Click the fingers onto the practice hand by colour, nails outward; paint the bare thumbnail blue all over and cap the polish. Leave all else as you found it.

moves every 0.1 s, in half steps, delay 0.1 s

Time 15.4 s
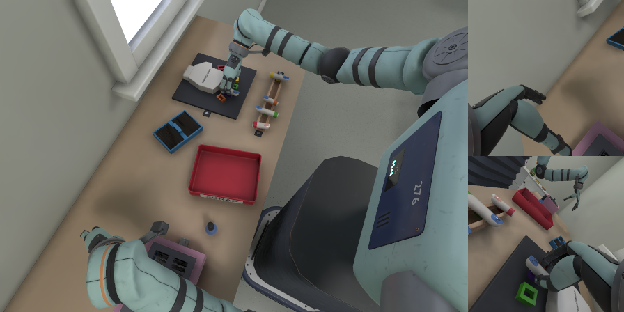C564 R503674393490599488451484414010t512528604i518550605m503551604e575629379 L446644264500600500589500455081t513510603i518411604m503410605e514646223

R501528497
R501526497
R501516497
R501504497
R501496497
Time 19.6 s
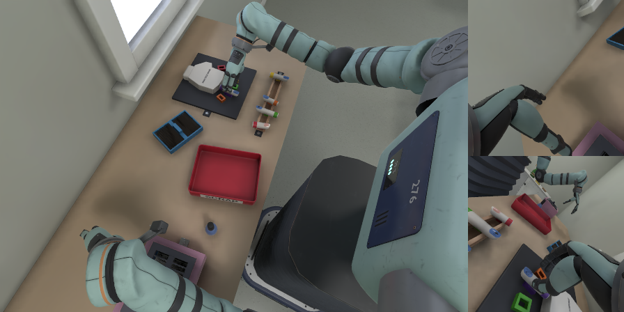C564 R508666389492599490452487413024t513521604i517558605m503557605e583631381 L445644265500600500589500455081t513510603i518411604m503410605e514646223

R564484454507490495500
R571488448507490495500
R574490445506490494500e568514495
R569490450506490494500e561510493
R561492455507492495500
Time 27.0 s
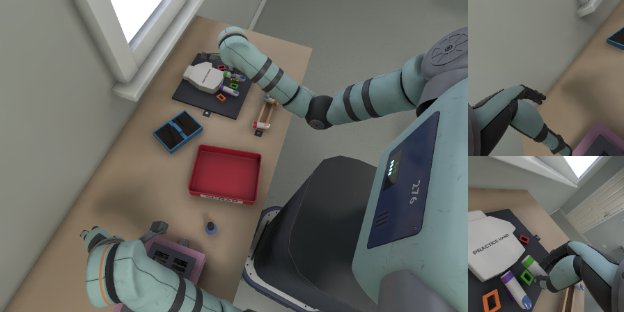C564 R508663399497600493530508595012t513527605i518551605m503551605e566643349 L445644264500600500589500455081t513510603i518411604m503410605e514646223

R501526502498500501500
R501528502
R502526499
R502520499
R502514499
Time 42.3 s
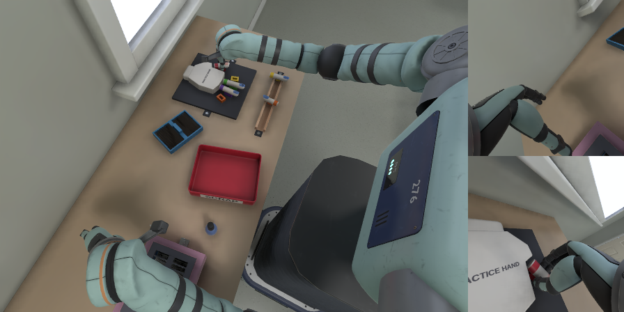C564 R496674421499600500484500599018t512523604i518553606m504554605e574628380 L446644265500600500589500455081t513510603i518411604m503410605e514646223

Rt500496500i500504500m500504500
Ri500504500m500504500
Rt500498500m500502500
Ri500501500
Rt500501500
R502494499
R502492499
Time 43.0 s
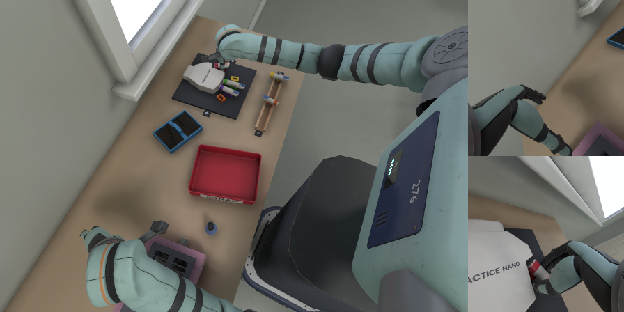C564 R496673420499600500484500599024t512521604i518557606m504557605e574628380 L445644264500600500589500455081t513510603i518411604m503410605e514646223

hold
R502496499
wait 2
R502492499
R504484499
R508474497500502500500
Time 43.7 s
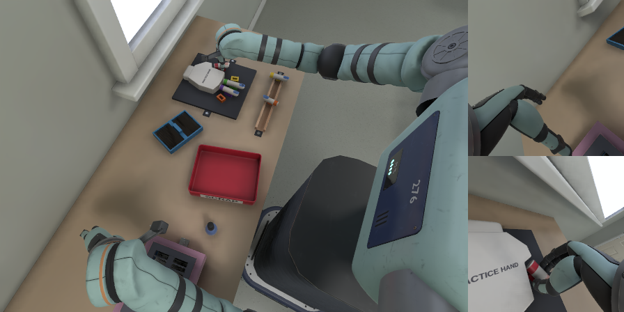C564 R496672421499600500484500599024t512521604i518557606m504557605e574627380 L445644265500600500589500455081t513510603i518411604m503410605e514646223

R515468495500504500500
R535470492500510500500
R557474488500516500500
R575482484500520500500
R589488482500524500500e555534483
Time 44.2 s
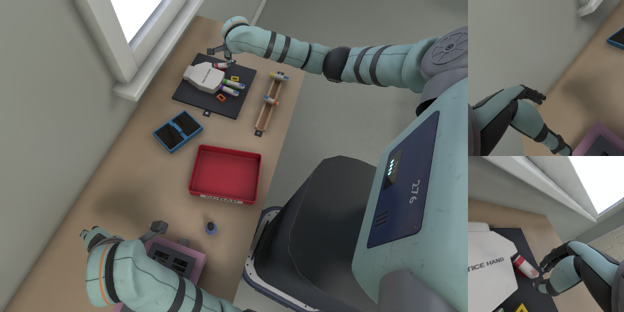C564 R504666419499600500491500600024t512521604i518557606m504557605e580631380 L445644264500600500589500455081t513510603i518411604m503410605e514646223

R595492482499526498500e555536476
R596492483499528498500e550538468
R595494482501528497500e547538460
R593494482501526497500e544536455
R587492482499524498500e537532455
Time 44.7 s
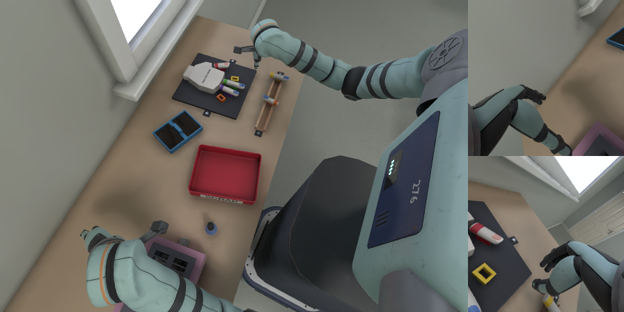C564 R531664414499600501518500598024t512521604i518557606m504557605e598643369 L446644265500600500589500455081t513510603i518411604m503410605e514646223

R581494482499524498500e531526455
R561496487499518498500
R540496492499512498500
R520498495
R506498498
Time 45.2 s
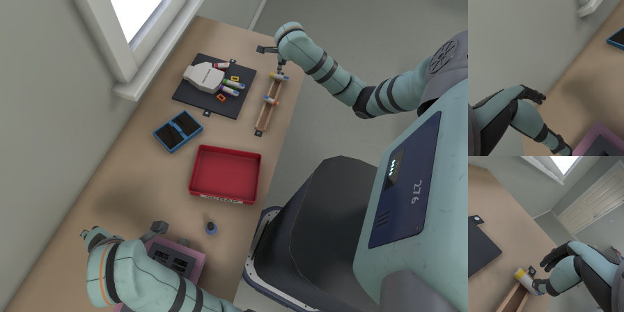C564 R548663411499600500533500594024t512521604i518557606m504557605e604647361 L446644264500600500589500455081t513510603i518411604m503410605e514646223

hold
hold
R501506496
R502518493500502500500
R502530493
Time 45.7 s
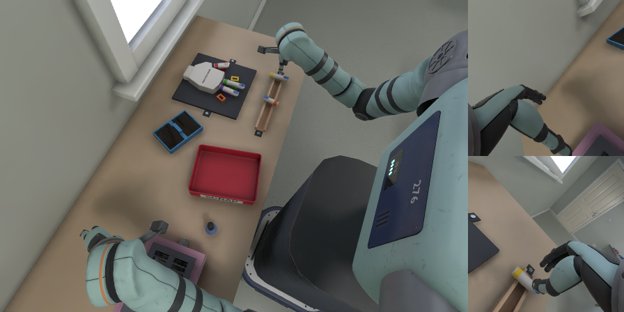C564 R548664411500600500534500594024t512521604i518557606m504557605e605647361 L445644264500600500589500455081t513510603i518411604m503410605e514646223

R501536496
R501532497e517494511
R502526499e513494512
R501518497500500500500e506496506
R501508497e503498503
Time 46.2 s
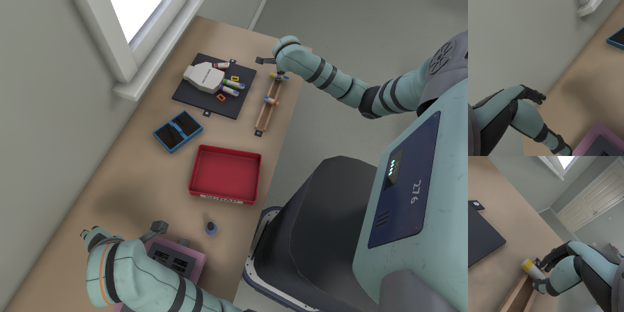C564 R548673410500600500534500594024t512521604i518557606m504557605e609647363 L446644265500600500589500455081t513510603i518411604m503410605e514646223

hold
R500498500
hold
hold
Rt500502500i500496500m500497500
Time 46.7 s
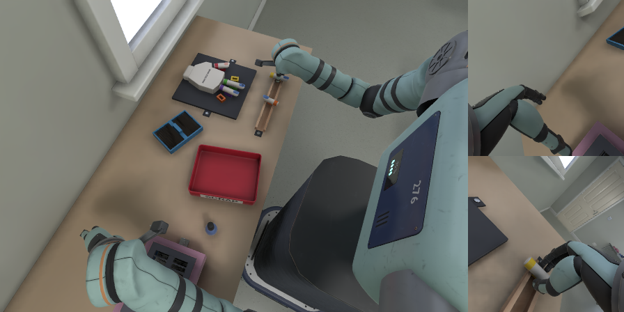C564 R548674410500600500534500594024t512521604i518557606m504557605e609646363 L445644265500600500589500455081t513510603i518411604m503410605e514646223

Rt500505500i500494500m500495500
Ri500494500m500495500
Rt500504500i500493500m500495500
Rt500502500i500493500m500495500
Ri500497499m500499499
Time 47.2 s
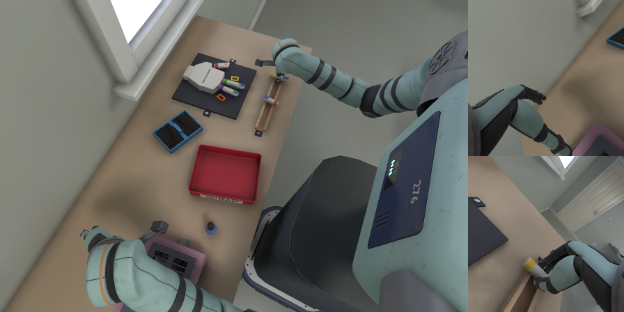C564 R548674410500600500534500594014t512524605i518551606m504551606e609646363 L445644265500600500589500455081t513510603i518411604m503410605e514646223

R501498497t501509497i499494497m500498498
Rt502516495i499492496m500497498
Rt502518494i499490496m500496498
Rm500495498
Ri500489496
hold
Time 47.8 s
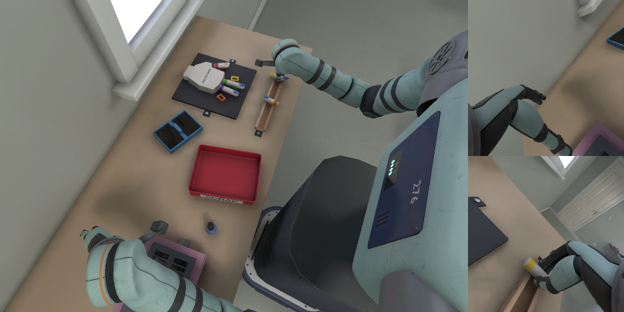C564 R548674410500600500534500594012t512526604i517550605m503551605e609646363 L445644264500600500589500455081t513510603i518411604m503410605e514646223

hold
R502492499
R499484498
R495476498
R484472497502498499500
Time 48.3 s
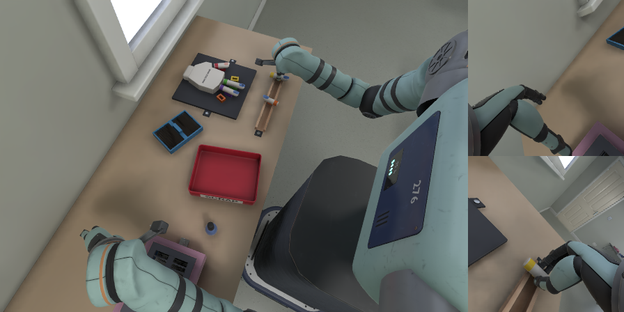C564 R547672410500600500534500594012t512526604i518550605m503551605e607647362 L446644265500600500589500455081t513510603i518411604m503410605e514646223

R465472497502492499500
R446472496502488499500
R428478493504488499500e445488519
R416482491504486499500e441482525
R413484492504484499500
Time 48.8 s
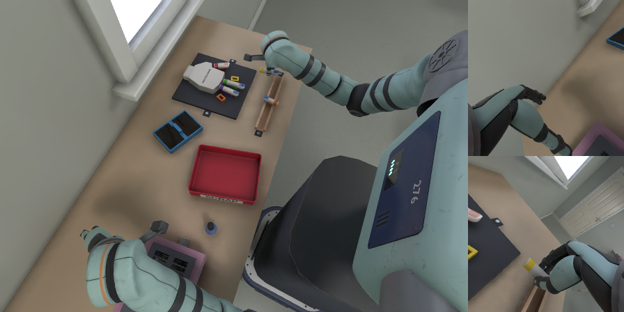C564 R533666409501600502526497597012t513526604i518550605m503551605e594644366 L445644264500600500589500455081t513510603i518411604m503410605e514646223

R413484494503482501500
R421484494503484501500
R432486494503486501500
R451490494503490501500
R471492497501494502500e481484511
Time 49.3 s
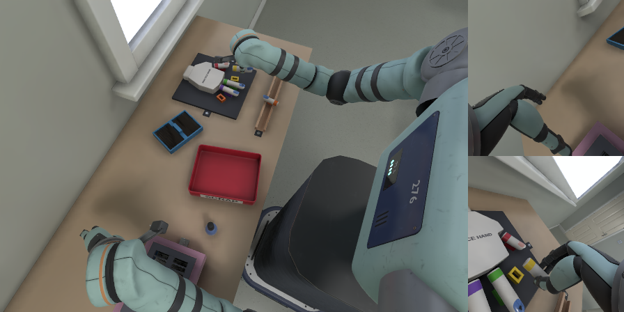C564 R511663408501600505512495599012t513526604i518550605m503551605e579639370 L445644264500600500589500455081t513510603i518411604m503410605e514646223

R489494498e493490511
hold
hold
hold
R503508501496502501500
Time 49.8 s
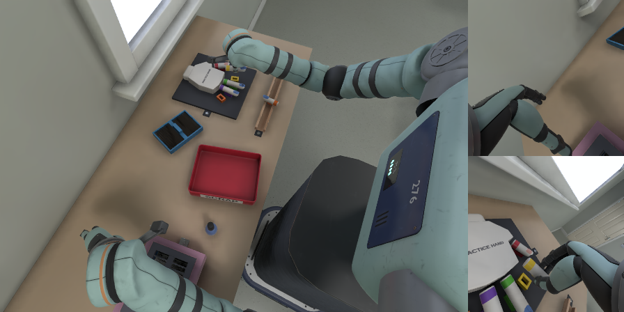C564 R509663408501600505510495599012t512526604i518550605m503551605e578637371 L446644264500600500589500455081t513510603i518411604m503410605e514646223

R501520502490506501500
R501526502488506502500
R502528499491506503500
R502526499
R502520499498500501500
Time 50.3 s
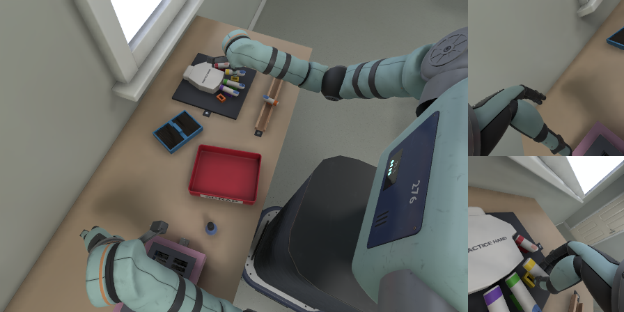C564 R508670408499600497515503599012t512526604i518550605m503551605e578638370 L445644265500600500589500455081t513510603i518411604m503410605e514646223

R502514499
R502510499
R502504499
hold
hold
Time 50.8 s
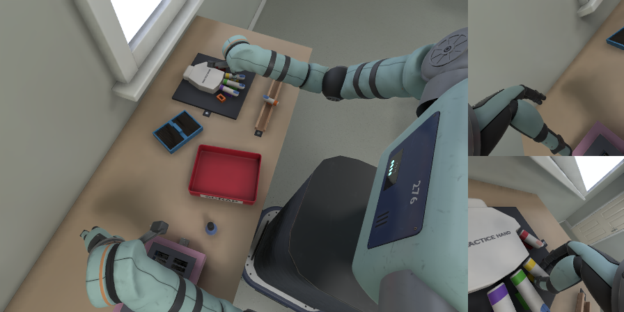C564 R508673408499600497515503599012t512526604i518550605m503551605e579638371 L446644264500600500589500455081t513510603i518411604m503410605e514646223

R502504499t504525489i498483492m500492497
R502506499t506536481i498476488m501488495
R502512499t506536480i499475487
R502520499
R502526499
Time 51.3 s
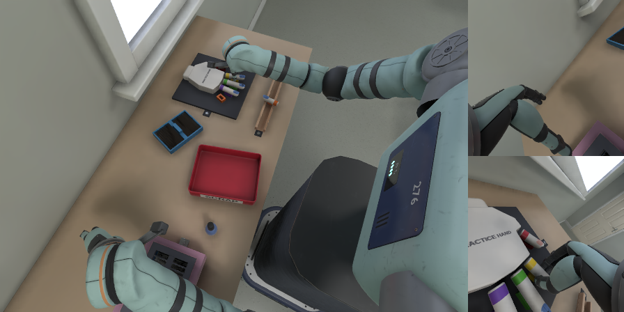C564 R508673408499600497515503599011t512527604i517550605m504551605e579638371 L446644264500600500589500455081t513510603i518411604m503410605e514646223

R503530501t505535481m499487494
hold
hold
R504516499
R504504499
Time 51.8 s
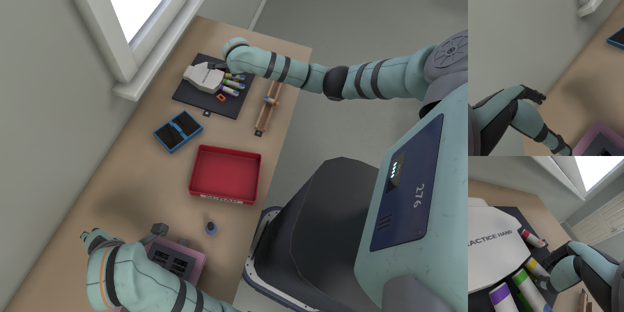C564 R508674408498600498514502599010t512527604i516549605m502550604e578638371 L446644264500600500589500455081t513510603i518411604m503410605e514646223

R504496501e501498502
R504490499e501496504
R504492499
hold
hold
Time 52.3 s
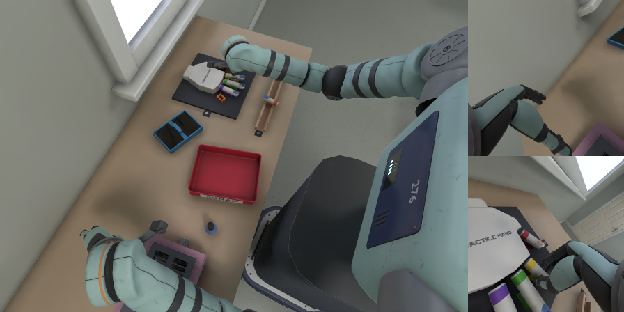C564 R508673408499600496515504599011t512527604i516550605m502551605e579638371 L445644265500600500589500455081t513510603i518411604m503410605e514646223

Rt503519493i500486495m501493497
Rt500499500i500499500m500499500
Ri500501500m500501500
Rt500499500i500501500m500501500
Rt500499499i500502499m500502499
Rt500498499i500502499m500503499
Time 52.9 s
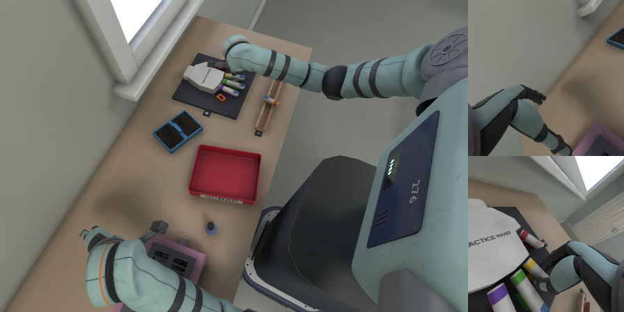C564 R508673408499600497515503599016t512524604i517552606m502553606e579637371 L445644264500600500589500455081t513510603i518411604m503410605e514646223

Rt500497500i500504500m501504500
Ri501504500m501503500
Rt501499501
Rm501501500
hold
Rm501500500
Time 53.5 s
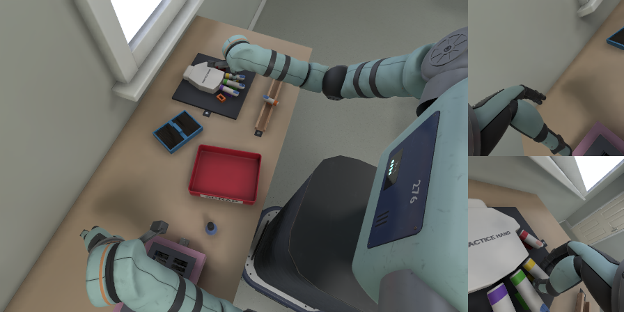C564 R508673408499600497515503599022t513522604i518557605m503557605e579637371 L445644264500600500589500455081t513510603i518411604m503410605e514646223

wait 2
R502494499
R502488499
R505480496500502500500
R508470493
R519468483500506500500
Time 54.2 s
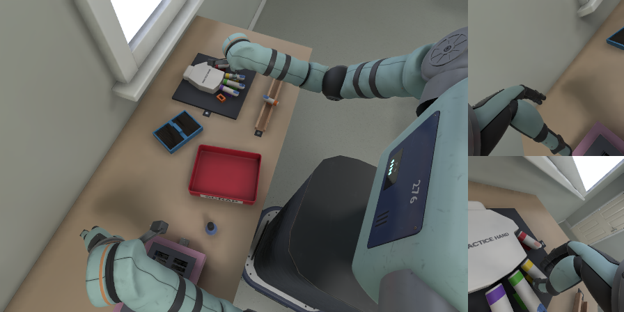C564 R509670408499600497515503599022t513522604i518557605m504557605e579638370 L445644265500600500589500455081t513510603i518411604m503410605e514646223

R535472473502512499500
R552478461502518499500
R565484450501524497500
R572488445503526497500e513540417
R574490445503526497500e515534410
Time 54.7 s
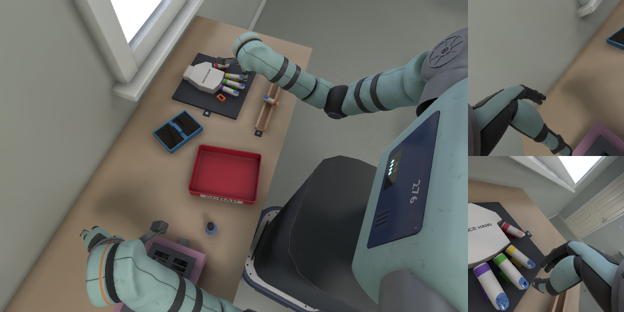C564 R522664398498600498530502595022t513522604i518557605m504557605e582648353 L445644264500600500589500455081t513510603i518411604m503410605e514646223

R571492448503526497500
R564494452501524497500
R550494461501518497500
R533496474501512497500
R521498486501508497500
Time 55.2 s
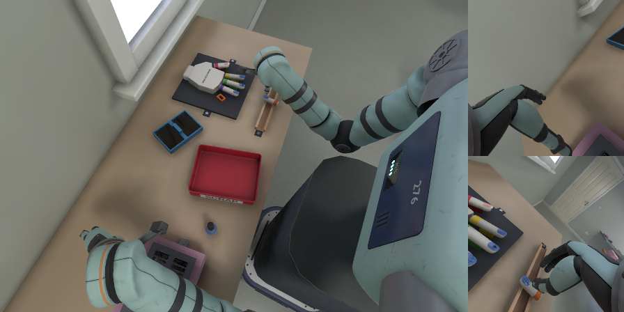C564 R538662386499600500549500587022t513522604i518557605m504557605e586653334 L445644264500600500589500455081t513510603i518411604m503410605e514646223

R509498495499504498500
hold
hold
R501508497500498500500
R499520496500494500500
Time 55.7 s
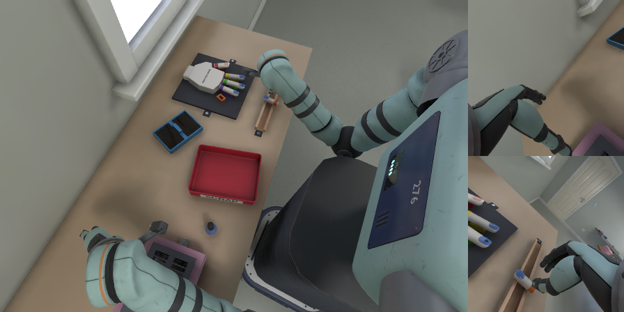C564 R539663385500600500551500586022t513522604i518557605m504557605e586653333 L445644264500600500589500455081t513510603i518411604m503410605e514646223

R501530496
R501536496500496500500
R501536497
R500528500
R500518500
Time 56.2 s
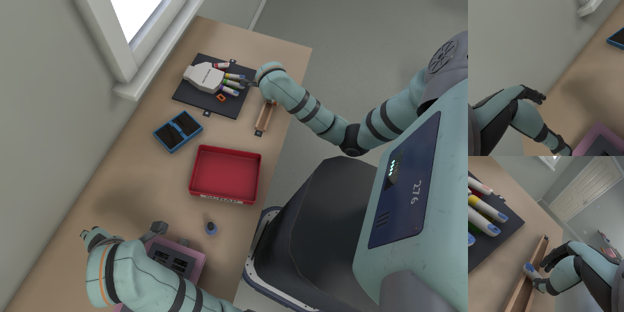C564 R539672384501600501548499588022t513522604i518557605m504557605e593654336 L445644264500600500589500455081t513510603i518411604m503410605e514646223

R502510499
hold
hold
hold
Rt500505500i500496500m500495500
hold
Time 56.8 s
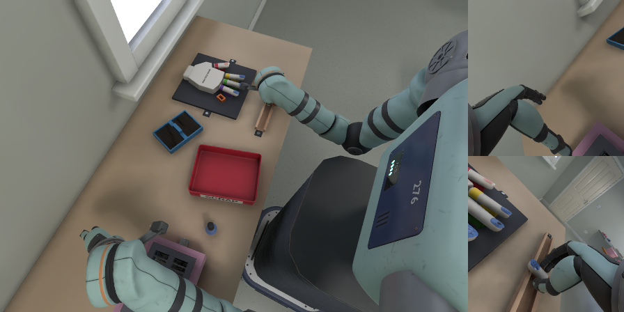C564 R539674384500600500548499588021t513523604i518556605m504556605e594654337 L445644264500600500589500455081t513510603i518411604m503410605e514646223

Ri500496500m500495500
Rt500504500i500495500m500495500
Rt500499500m500495500
Rt500501500i500499500m500499500
Rt500508498i500497499m500499499
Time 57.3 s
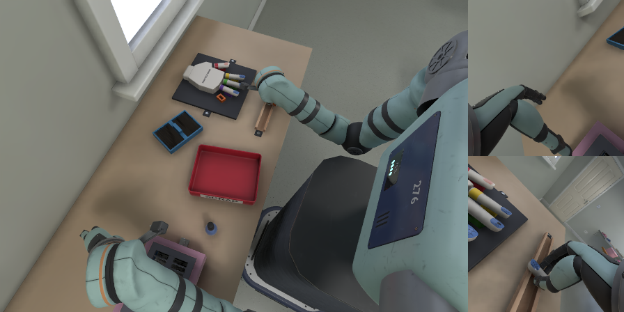C564 R539674384500600500548499588013t513525605i518551606m504550606e593654336 L445644264500600500589500455081t513510603i518411604m503410605e514646223

Rt501515495i500494497m500498498
Rt501518494i500491497m500496498
Rt501516495m500495498
R502498499i499490497m500493498
Rm500493497
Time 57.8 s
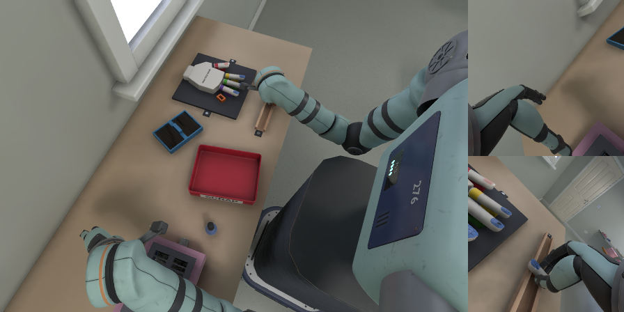C564 R539674384500600500548500588010t513528604i518551605m503551605e593654336 L445644264500600500589500455081t513510603i518411604m503410605e514646223

hold
hold
R502492499
R502484499
R500474500500496500500
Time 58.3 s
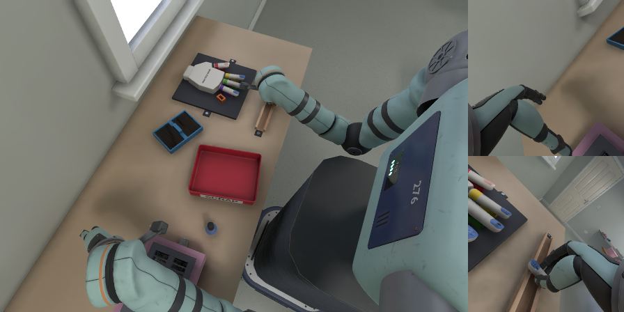C564 R539673384500600500548500588010t513528604i517551605m503550605e593654336 L445644264500600500589500455081t513510603i518411604m503410605e514646223

R496466499500488500500
R487468500500474500500
R481474500500460500500
R475482502501446502500
R470488504501436502500e548482595
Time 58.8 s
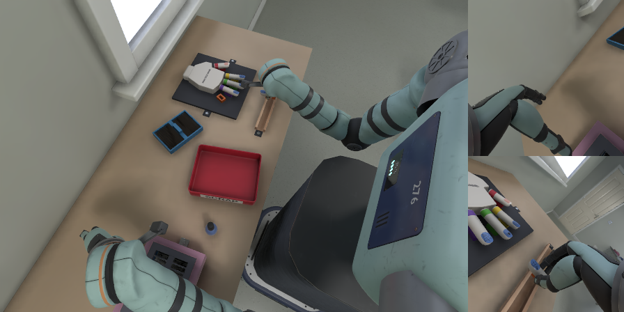C564 R534666384500600501519499598010t513528604i517551605m503550605e596653344 L445644264500600500589500455081t513510603i518411604m503410605e514646223

R469490502500432500500e549470610
R468492500500432500500e543458610
R466492501500432500500e539446605
R466490501499432503500e532438599
R466492501499432503500
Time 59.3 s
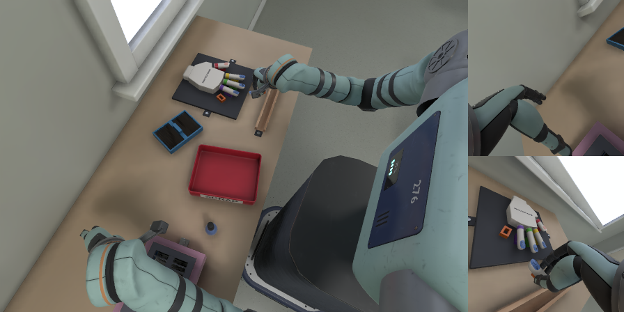C564 R525664385500600502462498592010t513528604i517551605m503550605e605644367 L445644265500600500589500455081t513510603i518411604m503410605e514646223

R467494503499432503500
R467492503499430503500
R466494501499430503500
R467496503499432503500
R467494503499432503500
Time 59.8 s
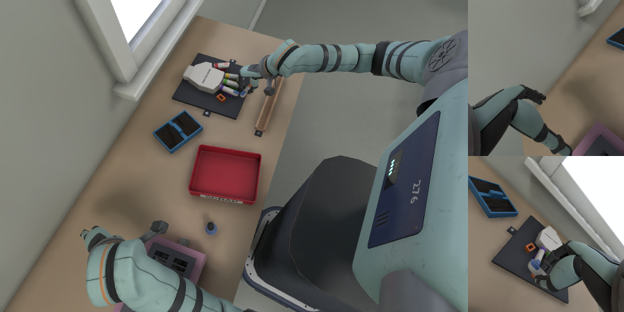C564 R515664385499600501410498544010t513528604i517551605m503550605e610626388 L446644265500600500589500455081t513510603i518411604m503410605e514646223

R466494501499432503500
R465494502499432503500
R465494502499432503500
R465494504499432503500
R465494504499432503500e447488506
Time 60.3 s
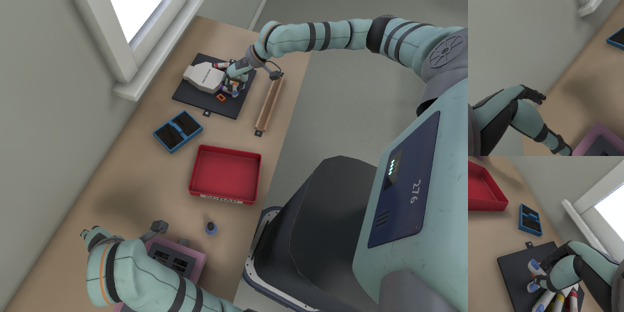C564 R506664386497600499402497480010t513528604i517551605m503550605e602615396 L446644265500600500589500455081t513510603i518411604m503410605e514646223

R467494503499434503500e439502496
R468494500499438504500
R472492499499444504500
R480494498501458502500
R489496498502474499500
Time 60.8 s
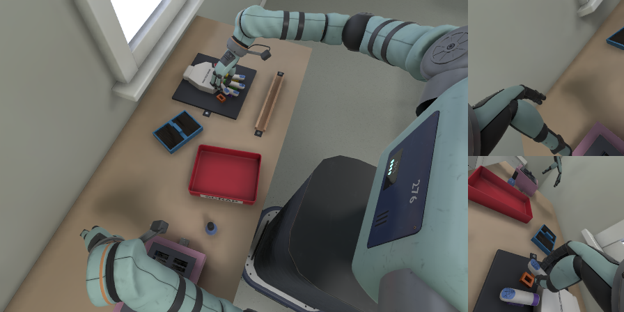C564 R497663387496600497426495433010t513528604i517551605m503550605e586615394 L445644265500600500589500455081t513510603i518411604m503410605e514646223

R495496498500488500500
hold
hold
R503508497504502499500
R503518497
